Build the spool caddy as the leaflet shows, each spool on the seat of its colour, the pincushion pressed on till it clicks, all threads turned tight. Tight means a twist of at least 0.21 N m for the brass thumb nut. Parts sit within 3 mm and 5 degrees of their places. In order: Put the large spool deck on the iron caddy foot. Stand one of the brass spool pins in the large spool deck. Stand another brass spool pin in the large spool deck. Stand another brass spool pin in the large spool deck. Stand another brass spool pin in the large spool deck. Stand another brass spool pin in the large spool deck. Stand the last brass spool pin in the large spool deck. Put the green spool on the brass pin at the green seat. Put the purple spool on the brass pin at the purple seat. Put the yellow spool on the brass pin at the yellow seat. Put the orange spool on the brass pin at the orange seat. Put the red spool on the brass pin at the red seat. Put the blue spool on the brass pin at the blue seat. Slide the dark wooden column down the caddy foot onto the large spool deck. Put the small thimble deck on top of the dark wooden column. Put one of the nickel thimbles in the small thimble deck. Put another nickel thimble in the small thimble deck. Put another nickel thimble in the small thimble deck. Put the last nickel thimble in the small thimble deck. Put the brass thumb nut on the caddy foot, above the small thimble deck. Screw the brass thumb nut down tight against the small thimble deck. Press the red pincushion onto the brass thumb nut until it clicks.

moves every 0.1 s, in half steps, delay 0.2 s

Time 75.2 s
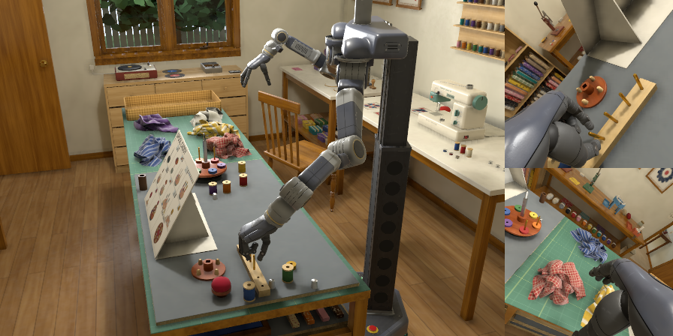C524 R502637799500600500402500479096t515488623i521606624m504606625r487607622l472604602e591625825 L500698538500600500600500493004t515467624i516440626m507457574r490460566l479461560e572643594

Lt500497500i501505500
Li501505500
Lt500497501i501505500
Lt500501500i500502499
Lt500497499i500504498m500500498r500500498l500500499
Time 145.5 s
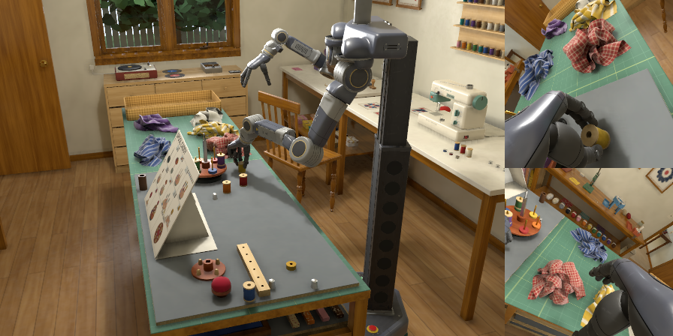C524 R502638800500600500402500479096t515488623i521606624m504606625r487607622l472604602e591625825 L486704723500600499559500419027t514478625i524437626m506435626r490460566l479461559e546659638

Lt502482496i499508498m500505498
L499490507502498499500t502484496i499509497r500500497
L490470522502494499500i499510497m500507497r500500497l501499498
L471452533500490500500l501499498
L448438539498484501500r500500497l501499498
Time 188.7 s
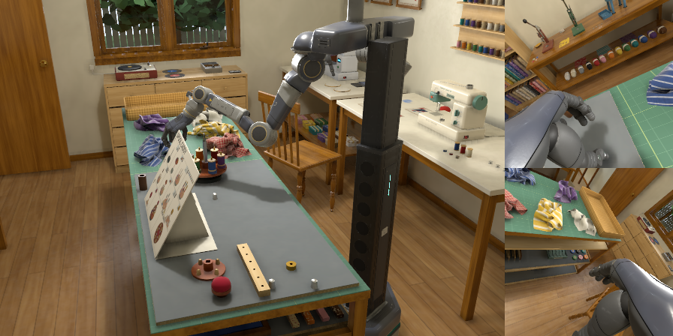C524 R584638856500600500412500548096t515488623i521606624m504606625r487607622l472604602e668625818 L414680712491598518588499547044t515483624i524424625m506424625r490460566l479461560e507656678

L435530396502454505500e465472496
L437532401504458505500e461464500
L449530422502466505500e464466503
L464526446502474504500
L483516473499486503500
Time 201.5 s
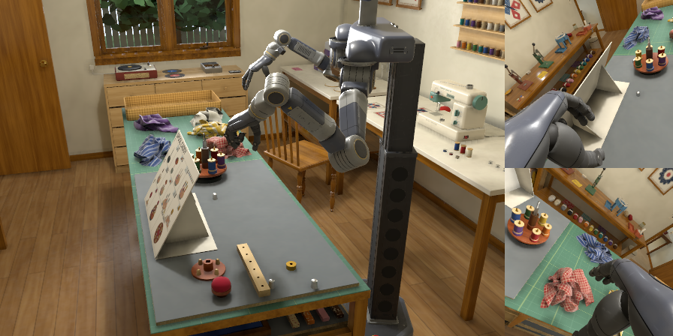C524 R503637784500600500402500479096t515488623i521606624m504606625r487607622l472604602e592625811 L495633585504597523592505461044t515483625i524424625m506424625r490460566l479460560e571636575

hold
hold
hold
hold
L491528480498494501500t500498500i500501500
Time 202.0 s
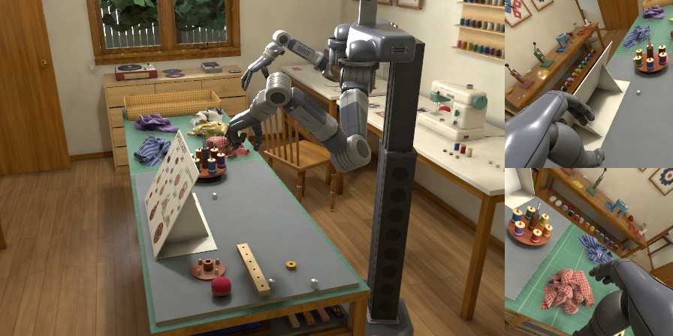C524 R503638785500600500402500479096t515488623i521606624m504606625r487607622l472604602e592625810 L495633586504597522592505461044t515483625i524424625m506424625r490460566l479460560e571636575

L475558461494490501500t500494499i500503500m500502500r500500499l500500499
L466578450492486502500t500498500i500502500l500501500
L463588442490482502500t500495500i500502500m500502500
L461592439490482502500t500502500i500499500
L461592439489482501500e499514512
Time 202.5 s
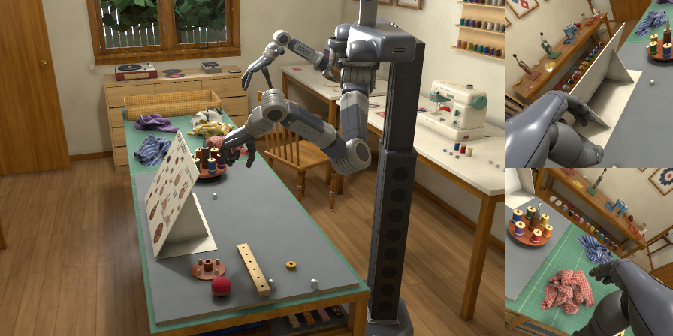C524 R503638785500600500402500479096t515488623i521606624m504606625r487607622l472604602e592625810 L488649575502598517595504470038t515479624i524426625m506426625r490460566l479461559e572641578

L461592439489482501500i500499500e495508509
L461594439489482501500
L461594439489482501500
L461592439489482501500
L461592439487482501500
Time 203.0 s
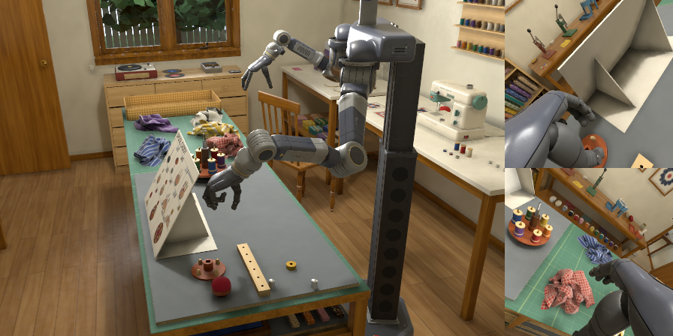C524 R503637785500600500402500479096t515488623i521606624m504606625r487607622l472604602e593625810 L477675558500600509599501486040t515481624i524425625m506426625r490460566l479461560e568643581

L463588442487482501500
L469574452491484500500
L477554464494488501500
L487528482495494502500
hold
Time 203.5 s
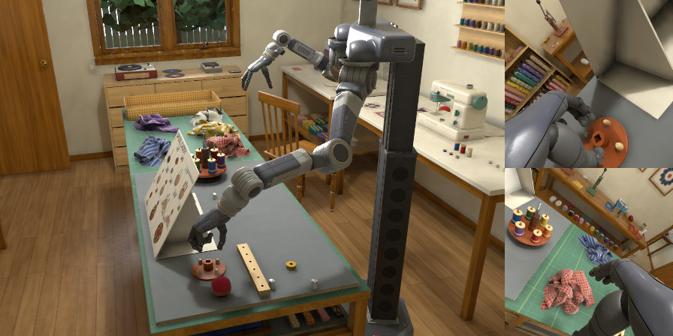C524 R503637784500600500402500479096t515488623i521606624m504606625r487607622l472604602e593625810 L468697544501600501600499500040t515481624i524425625m506426625r490460566l479461560e557640583

hold
hold
L502498499
hold
L500506500
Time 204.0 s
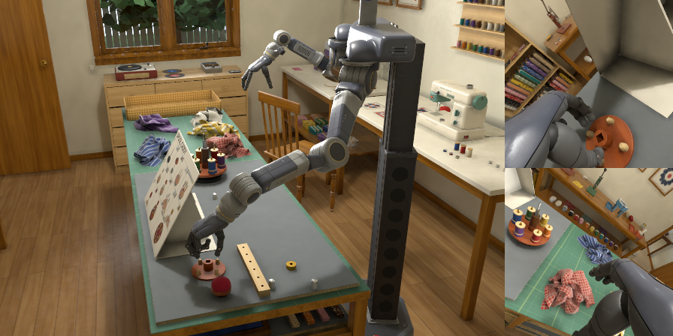C524 R503637785500600500402500479096t515488623i521606624m504606625r487607622l472604602e593625810 L467698543500600500600500501040t515481624i524425625m506426625r490460566l479461560e557640583

L501522502
L503534501
L503536501
L503526501
hold
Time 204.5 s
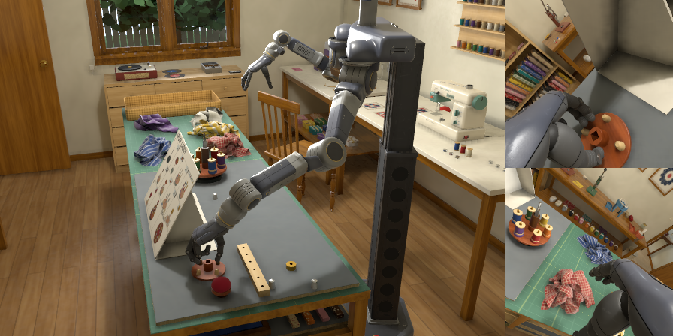C524 R503637785500600500402500479096t515488623i521606624m504606625r487607622l472604602e593625810 L467706543500600500600500501040t515481624i524425625m506426625r490460566l479461560e554640585

L503502501
hold
hold
Lt500495500i500505500m500504500
hold
Li500505500m500504500
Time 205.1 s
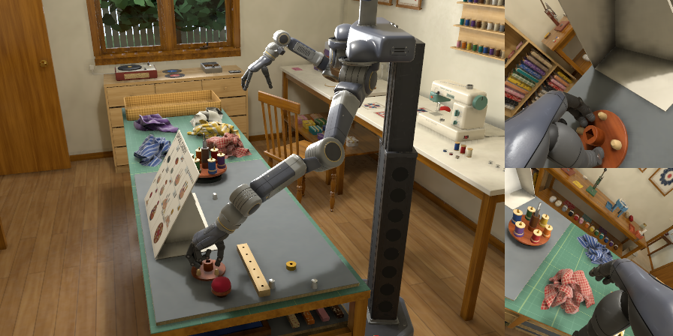C524 R503637785500600500402500479096t515488623i521606624m504606625r487607622l472604602e593625810 L467707543500600500600500501039t515480624i524426625m506427625r490460566l479461560e554641585

Lt500497500i500505500m500504500
Lt500497500i500505500m500504500
Li500505500m500504500
Lt500496500i500505500m500504500
Lt500502500i500505500m500504500
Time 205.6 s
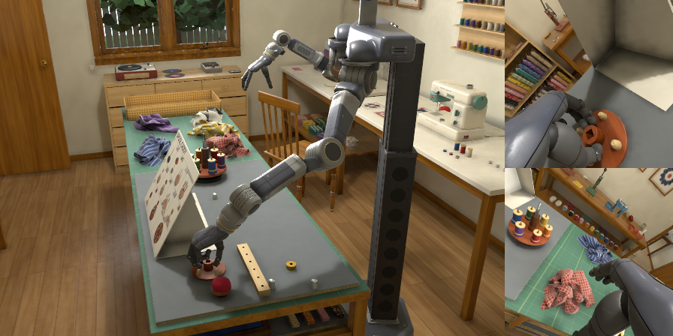C524 R503637785500600500402500479096t515488623i521606624m504606625r487607622l472604602e593625810 L467707543500600500600500501027t515475624i524434625m506433625r490460566l479461560e554641585

Li500501500m500504500
Lt500499500i500502499m500499500
Lt500490498i500503499m500501499l500499499
Lt501484497i499507498m500504498r500500497l501500497
L510488507t501484496i499508498m500506498
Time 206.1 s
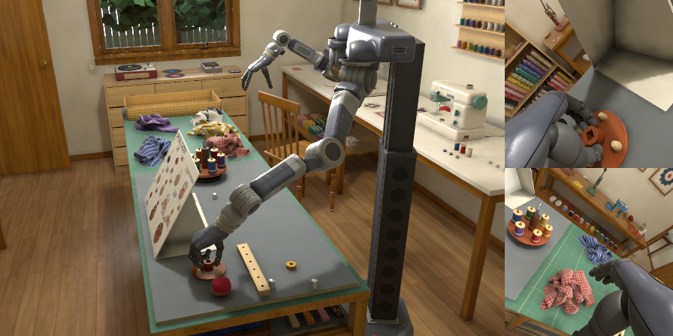C524 R503637785500600500402500479096t515488623i521606624m504606625r487607622l472604602e593625810 L467707543500600500600500501024t515475624i524437625m506436625r490460566l479461559e554641585

L524468520500504500500i498509497r500500497l501500497e543520493
L534454546500510500500i498510497m500507497r500500497l501500497e563532498
L536452583500516500500t502485496m500508497r500500497
L529452608502520499500t502484496i498510497r500500497l500500498
L519452614502522499500r500500497l500500498
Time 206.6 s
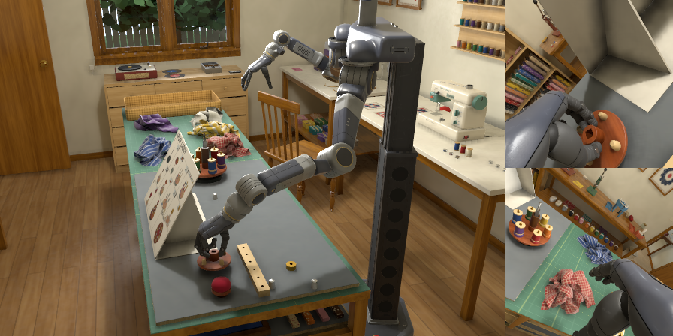C524 R503637784500600500402500479096t515488623i521606624m504606625r487607622l472604602e593625810 L473699553500600499600500494021t515473624i524438625m507437625r490460561l480461555e566648586

L511456616500522500500
L505458617502522499500e513518518
L503456617502522499500i499510497r499499498l500499499e503510512
L500456616502520499500e494508511
L499458617502520499500e485504511
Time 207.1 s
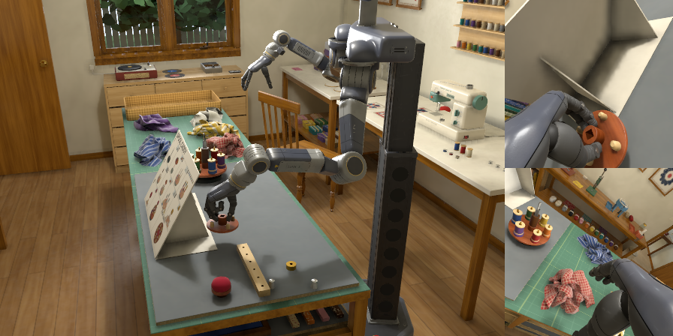C524 R503638785500600500402500479096t515488623i521606624m504606625r487607622l472604602e592625810 L476686584500600499597500474021t515473624i523438625m507437625r491460558l479461553e573655592

L497460618500522500500t502483495r500498499l500499499e477500508
L494460617500522500500e469496505
L494460617502520499500e462492504
L491460616502520499500e455486503
L489462615500520500500r500498499l500499500e447482504
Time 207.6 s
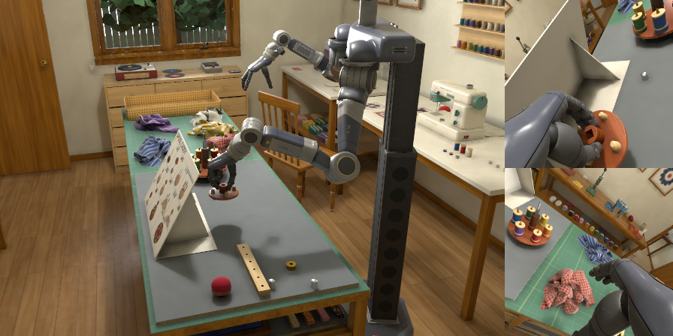C524 R503638785500600500402500479096t515488623i521606624m504606625r487607622l472604602e592625810 L474675617500600500590500456020t515473624i524438625m507437625r490458556l478459551e566655595

L489462615500520500500e439480506
L489462615502520499500e432476511
L487462616503520501500e429472517
L484464615501520502500e426466525
L482466616501520502500e424464535
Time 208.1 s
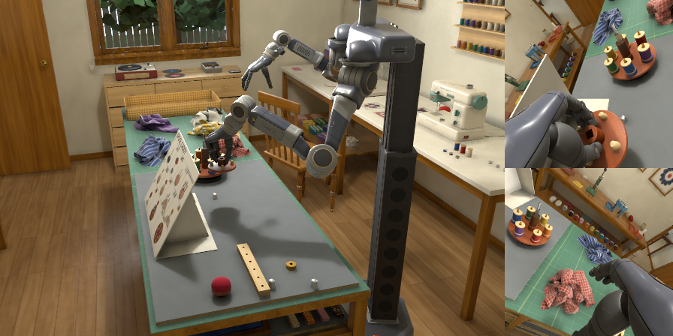C524 R503638785500600500402500479096t515488623i521606624m504606625r487607622l472604602e592625810 L470665649500600500580500440020t515473624i524438625m507437625r490457556l478458551e549649597

L481468617503520501500e423460544
L478470616502520499500t503483496
L475470615501522502500
L473472614501522502500
L467476612501520502500
